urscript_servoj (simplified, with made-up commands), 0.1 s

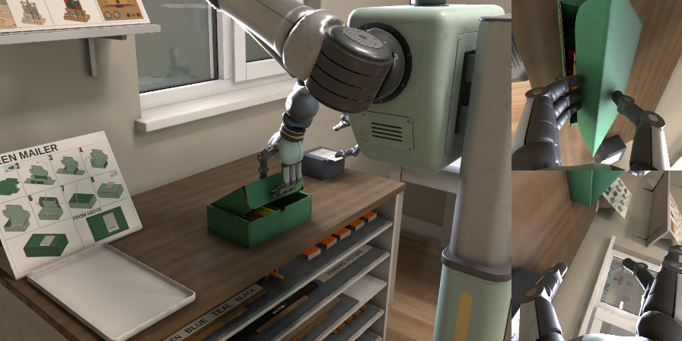R joints 41 95 -99 108 35 37 45, 446 -372 946, 67 72 -19, -16 38 91, 86, tips 0 -56 145, 23 101 131, 0 48 147, -23 102 129. L joints 115 -6 -123 120 -59 -15 29, 432 -27 914, 39 -1 -92, 92 -5 39, 45, tips 0 32 145, 23 -30 146, 0 -30 146, -23 -30 146. Torso joints 748. Base. Camera -335 924 1382, 62 -71 -34, -76 -65 -1
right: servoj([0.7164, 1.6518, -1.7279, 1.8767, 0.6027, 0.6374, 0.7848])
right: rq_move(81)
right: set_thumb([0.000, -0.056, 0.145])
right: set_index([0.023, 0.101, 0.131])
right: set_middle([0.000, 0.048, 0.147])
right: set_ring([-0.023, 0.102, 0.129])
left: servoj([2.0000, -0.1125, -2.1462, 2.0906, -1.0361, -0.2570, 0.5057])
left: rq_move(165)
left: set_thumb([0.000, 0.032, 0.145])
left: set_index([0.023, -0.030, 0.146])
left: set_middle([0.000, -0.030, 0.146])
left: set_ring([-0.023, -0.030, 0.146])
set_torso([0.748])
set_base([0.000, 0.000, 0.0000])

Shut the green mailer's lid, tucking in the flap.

right: servoj([0.7103, 1.6569, -1.7494, 1.8443, 0.6413, 0.6226, 0.9759])
right: rq_move(115)
right: set_thumb([0.000, -0.048, 0.145])
right: set_index([0.023, 0.103, 0.129])
right: set_middle([0.000, 0.036, 0.147])
right: set_ring([-0.023, 0.103, 0.130])
left: servoj([1.9404, -0.1907, -2.1670, 2.1270, -1.1234, -0.4183, 0.6430])
left: rq_move(195)
left: set_thumb([0.000, 0.027, 0.143])
left: set_index([0.023, -0.028, 0.146])
left: set_middle([0.000, -0.027, 0.146])
left: set_ring([-0.023, -0.027, 0.146])
set_base([0.000, 0.000, 0.0001])
